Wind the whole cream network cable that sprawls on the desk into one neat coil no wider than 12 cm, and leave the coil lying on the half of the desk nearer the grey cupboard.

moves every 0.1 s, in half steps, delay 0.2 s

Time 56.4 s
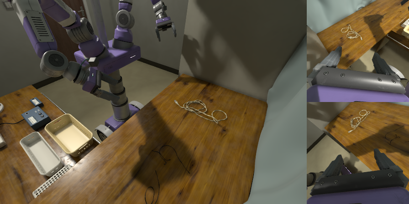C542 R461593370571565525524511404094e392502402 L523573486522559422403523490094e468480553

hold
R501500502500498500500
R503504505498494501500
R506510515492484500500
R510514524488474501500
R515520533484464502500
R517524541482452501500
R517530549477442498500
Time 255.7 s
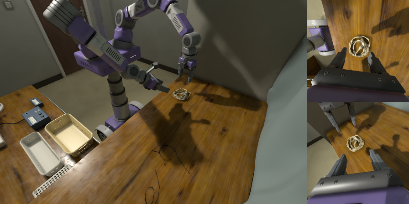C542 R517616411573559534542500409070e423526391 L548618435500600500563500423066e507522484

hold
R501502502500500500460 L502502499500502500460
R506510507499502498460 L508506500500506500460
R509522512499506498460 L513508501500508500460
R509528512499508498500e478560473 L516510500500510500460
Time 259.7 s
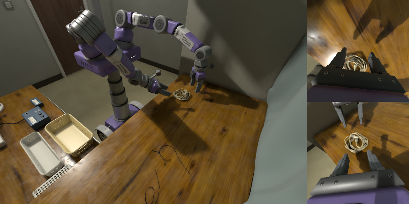C542 R523631422581556519523500403063e439537394 L567633434500600500521500402070e515553482

R470432471498492509500e421462483 L435456502500470500500
R480458480 L427462504500466500500
R494486493 L431466505501468502500
L460480504501482502500
L488496501502494501500
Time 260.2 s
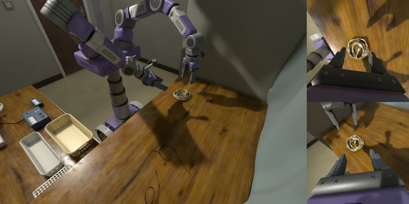C542 R515615415576561523529500404071e421524391 L551619434501600499544499410070e510526485

L500502500
hold
L499498502499502498500
L493490514501508489500
R500500500 L490482525505514480500
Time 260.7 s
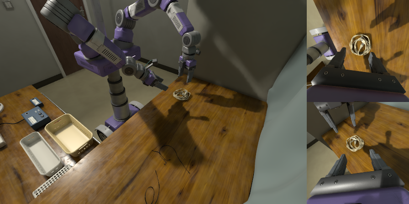C542 R516615415576561523529500404071e421524391 L548617435500600500549500413070e507521485

L487476528508518475500e456446497
L489476530508518475500e451448494
L489476530508518475500
L490478532508518475500
L489476530508518475500
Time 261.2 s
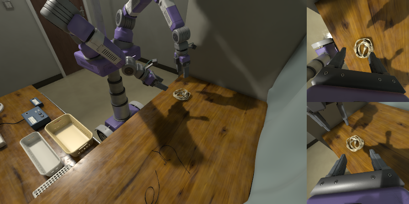C542 R516615415576561523529500404071e421524391 L545612441520598504536497407070e498510485

L487476530508518475500
L487476530510518475500
L489476530510518475500
L489476528508518473500
L488478526506516476500
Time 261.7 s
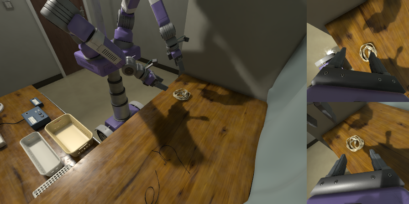C542 R516615415576561523529500404071e421524391 L542606449541591506520497402070e483499484

L492484517505510486500
L500494506503502495500
hold
hold
hold
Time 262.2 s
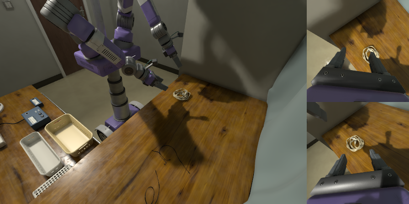C542 R516615415576561523529500404071e421524391 L540602454556583505509500400070e469496480

hold
hold
hold
hold
hold
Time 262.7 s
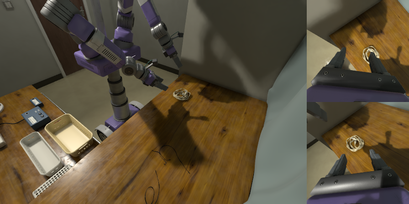C542 R516615415576561523529500404071e421524391 L540602454556583505509500400070e469496480

hold
hold
hold
hold
hold
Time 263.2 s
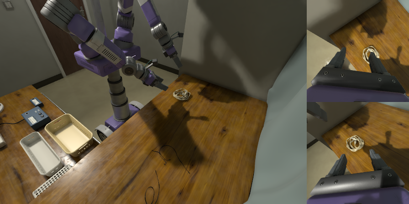C542 R516615415576561523529500404071e421524391 L540602454556583505509500400070e469496480

hold
hold
hold
hold
hold
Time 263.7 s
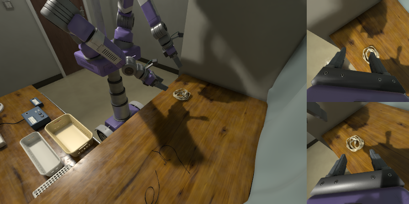C542 R516615415576561523529500404071e421524391 L540602454556583505509500400070e469496480

done
